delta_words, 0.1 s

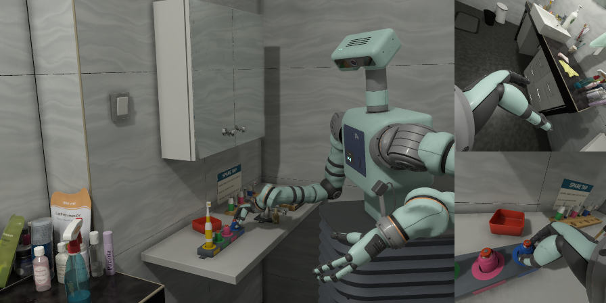R 17 601 1549, -54 83 -12, -29 -4 96, 11, tips 13 23 104, 13 56 105, 6 38 53. L 191 367 774, -66 37 66, 49 -45 74, 81, tips 13 10 103, 18 -89 104, 3 -89 105. Base. Camera 1401, 0 19 98, 100 3 0

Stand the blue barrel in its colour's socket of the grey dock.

R right 0 tipaway 0 open 1t500499500i501501500m500500500 L right 0 B500500500
